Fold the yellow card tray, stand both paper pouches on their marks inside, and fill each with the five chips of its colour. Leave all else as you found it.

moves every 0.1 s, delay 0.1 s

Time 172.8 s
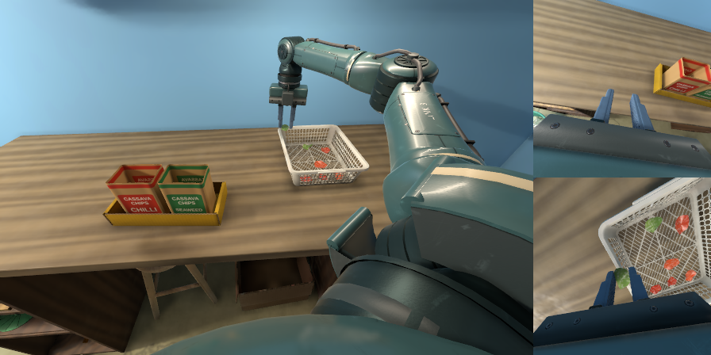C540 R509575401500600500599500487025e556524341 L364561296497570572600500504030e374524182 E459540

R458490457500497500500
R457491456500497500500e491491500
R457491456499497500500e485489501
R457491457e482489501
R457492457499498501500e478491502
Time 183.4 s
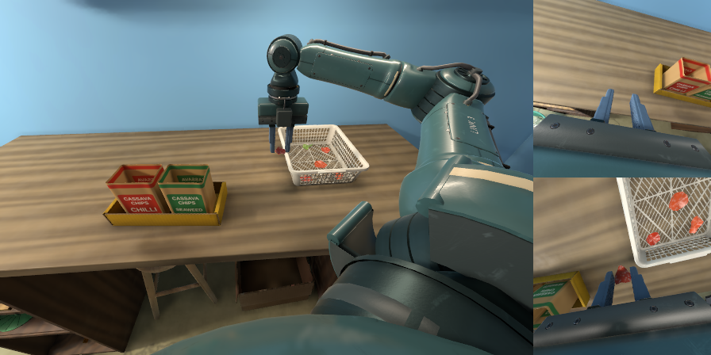C540 R501571359500600500600500505028e571528335 L364561296497570572600500505030e374524182 E459540

R440493483500501500500e449480513
R440493484
R440492484500501501500
R440493483500501501500
R440495484
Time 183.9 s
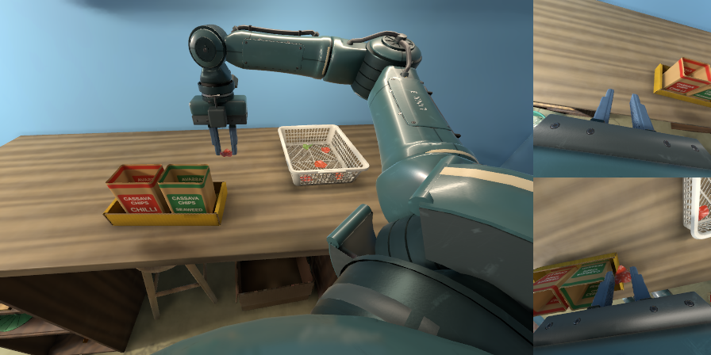C540 R468567349501600499600500503028e542518342 L364561296497570572600500505030e374524182 E459540

R439497483500501500500e441491492
R439499483e441493487
R439501484501501501500e441498483
R441503485501501501500e442503479
R446503486500501501500e447505476
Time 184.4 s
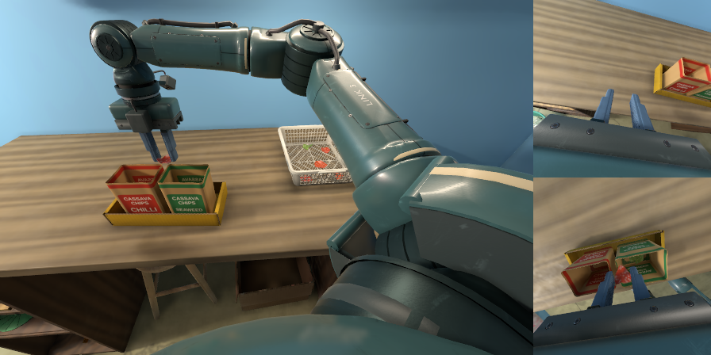C540 R434566340501600499600499501028e510515337 L364561296497570572600500505030e374524182 E459540

R465502491
R486501497
R498500501
hold
hold
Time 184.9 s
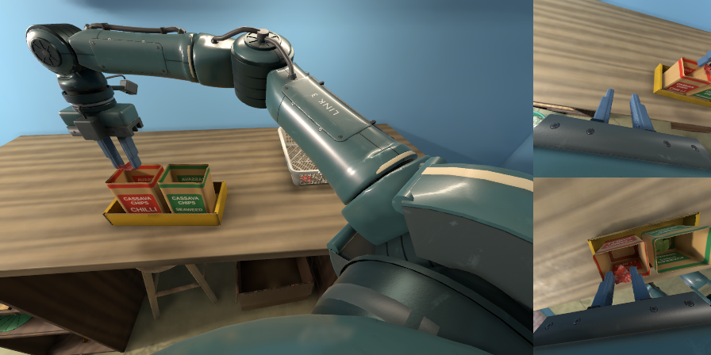C540 R419567335500600499600500500028e494517329 L364561296497570572600500504030e374524182 E459540

hold
hold
hold
R501519503501499500500
R502538506501498500500
R502546505
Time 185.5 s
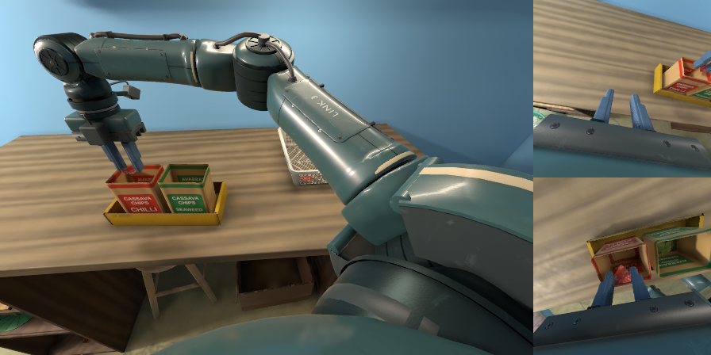C540 R419573336500600500600500501028e494518330 L364561296497569572600500504030e374524183 E459540

R501541503500499500500
R500535501e499514503
R500528500
R500516499
hold
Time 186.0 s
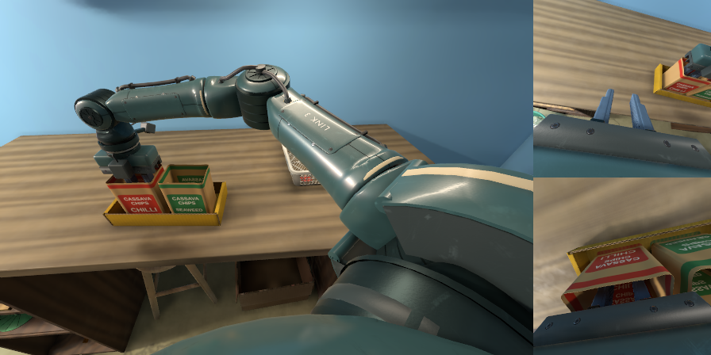C540 R419591337500600500600500503028e495528333 L364561296497570572600500504030e374524182 E459540

R500500501
hold
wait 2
R500499500500500500526
R500497500
R500488500
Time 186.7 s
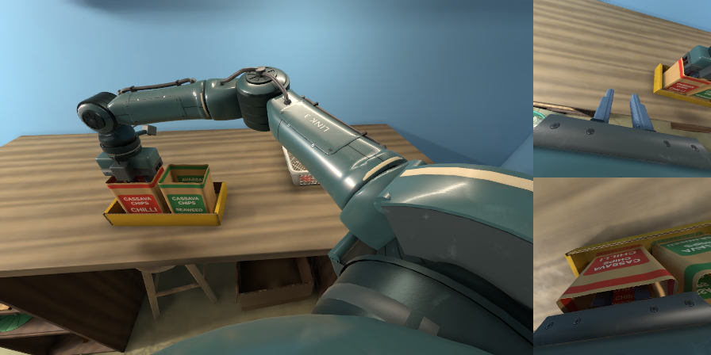C540 R419592337500600500600500503029e495528333 L364561296497570572600500504030e374524182 E459540

R500478500
R502466500
R504459500
R512458502500502499500e511477499
R522462505500503499500e520478504
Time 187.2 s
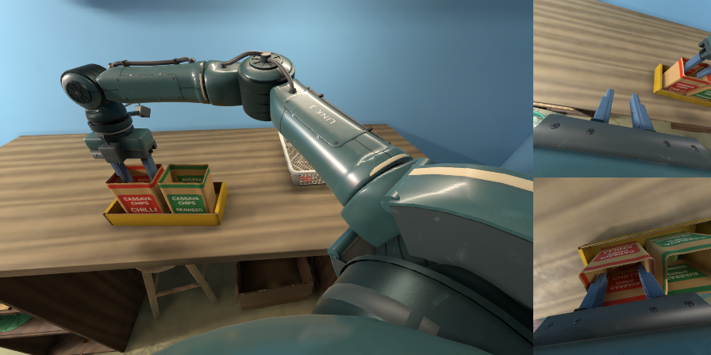C540 R420578337500600500600500503054e496522332 L364561296497570572600500504030e374524182 E459540

R534472508500504500500e533483511
R544482510500506500500
R553494512500507500500
R558501513500508500500
R561506515499508499500e560504511
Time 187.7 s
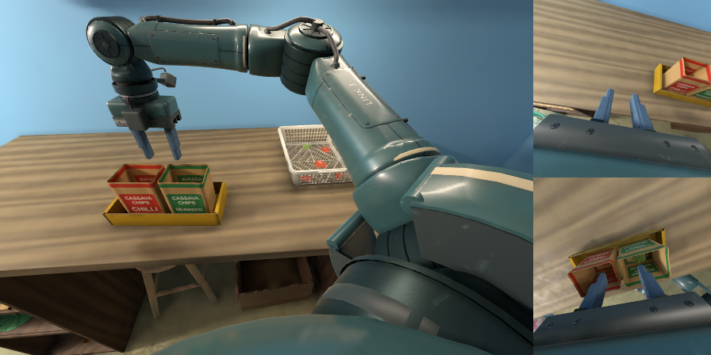C540 R440565342500600501600500493054e516514338 L364561296497569572600500504030e374524182 E459540

R562508515499508499500e560505506
R562509514500508499500
R561509514500509500500
R561509514499509500500
R561509514499508499500
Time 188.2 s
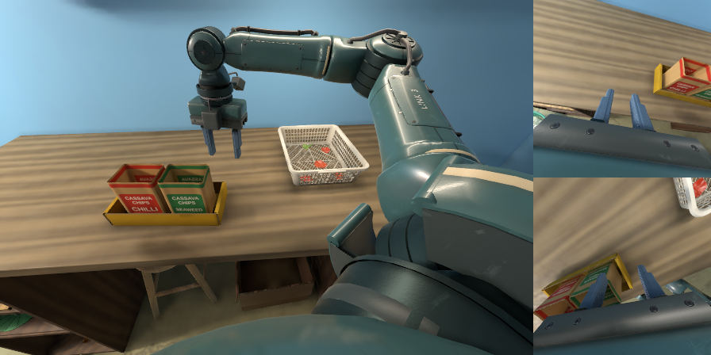C540 R473569350499600501598501478054e548519341 L364561296497569572600500504030e374524182 E459540

R561509515500508499500
R561509515500508499500
R561508515500508500500
R560508514500508500500
R560509514500508499500
